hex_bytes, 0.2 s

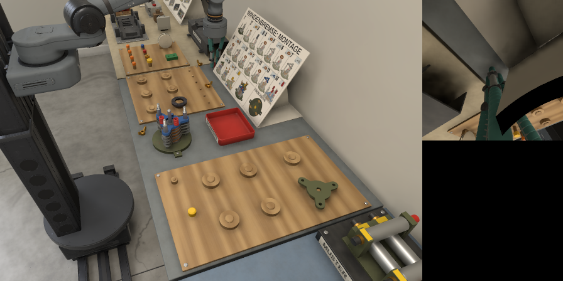R 22 678 1248, 0 100 0, 43 0 -90, 14. Base. Camera 1549, 1 68 73, 100 -1 0

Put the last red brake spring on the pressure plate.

7FD806751800800800FFC800800800
